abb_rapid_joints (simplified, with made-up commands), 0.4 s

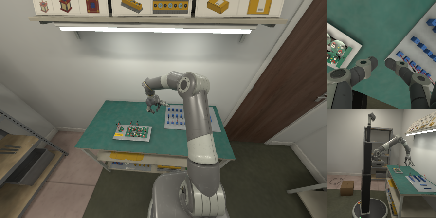R joints 7 48 34 83 -56 70 84, 687 139 194, 5 -10 -99, 41 -91 11, 13, tips 0 -19 176, 30 121 160, 0 17 178, -30 125 157. Torso joints 826. Base. Head -7 46. Camera 21 146 896, 69 -9 -72, -12 -99 0
MoveAbsJ [6.9,48.1,34.2,82.5,-56.0,70.1,84.0], v10, fine, tool0;
g_MoveTo 13.1;
Set_thumb [0.0,-19.3,175.5];
Set_index [30.3,121.4,159.9];
Set_middle [0.0,17.1,178.3];
Set_ring [-30.3,124.5,157.1];
Set_torso [825.7];
Set_base [0.0,0.0,0.0];
Set_head [-7.1,45.8];

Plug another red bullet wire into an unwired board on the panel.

MoveAbsJ [15.2,50.4,34.8,80.2,-57.3,68.2,67.6], v300, fine, tool0;
g_MoveTo 12.9;
Set_thumb [0.0,-19.3,175.6];
Set_index [30.3,126.0,155.9];
Set_middle [0.0,17.0,178.3];
Set_ring [-30.3,124.7,156.8];
